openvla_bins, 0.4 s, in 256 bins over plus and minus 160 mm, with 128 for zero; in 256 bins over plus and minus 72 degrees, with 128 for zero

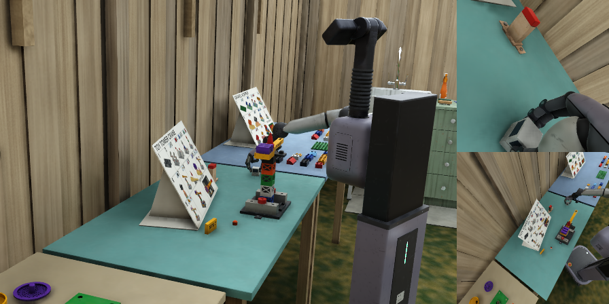R 116 75 2260, -4 97 25, -99 -7 14, 25, tips 13 19 104, 20 57 105, 5 57 105, -8 34 51. Base. Camera 651, 4 -97 -25

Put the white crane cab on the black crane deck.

146 69 107 128 125 127 34 128 128 128 128 128 128 128 128 128 128 128 126 128 128 128
